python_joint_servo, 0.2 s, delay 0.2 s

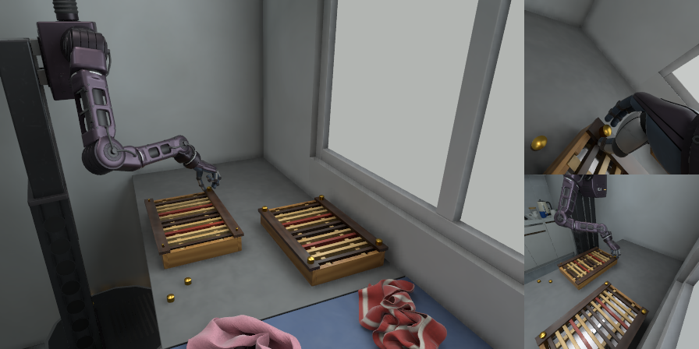R joints -10 33 -21 110 2 -53 36, 387 -204 78, 4 -3 -100, 100 0 4, 25, tips 12 20 104, 20 58 106, 5 58 105, -8 34 53, -18 32 48. Torso joints 849. Base. Camera -52 -1330 614, 47 80 -38, 86 -51 -1
arm.servo_j([-0.181, 0.574, -0.371, 1.912, 0.039, -0.928, 0.626])
arm.gripper.move(0.025)
arm.move_thumb(0.012, 0.020, 0.104)
arm.move_index(0.020, 0.058, 0.106)
arm.move_middle(0.005, 0.058, 0.105)
arm.move_ring(-0.008, 0.034, 0.053)
arm.move_little(-0.018, 0.032, 0.048)
torso.move(0.849)
base.move(0.000, 0.000, 0.000)

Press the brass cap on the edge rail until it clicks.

arm.servo_j([-0.145, 0.608, -0.368, 1.949, 0.133, -1.002, 0.611])
arm.gripper.move(0.026)
arm.move_middle(0.005, 0.059, 0.105)
arm.move_ring(-0.008, 0.034, 0.056)
arm.move_little(-0.017, 0.032, 0.049)
